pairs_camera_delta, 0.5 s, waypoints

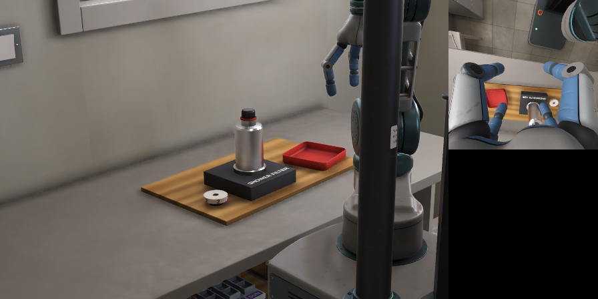R 298 -136 1615, 3 94 33, -100 6 -7, 107, tips 0 -62 158, 65 0 158, 0 65 158, -65 0 158. Base. Camera 702, -3 -94 -33

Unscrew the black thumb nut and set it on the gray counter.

position x=-113 y=-1 z=+63 rotation rx=+0.8 ry=+20.7 rz=+7.5 grip=-43 thumb thumb_x=+0 thumb_y=+24 thumb_z=+0 index index_x=-22 index_y=+0 index_z=+0 middle middle_x=+0 middle_y=-22 middle_z=+0 ring ring_x=+22 ring_y=+0 ring_z=+0 | base forward=+0 left=+0 turn_left=+0.0
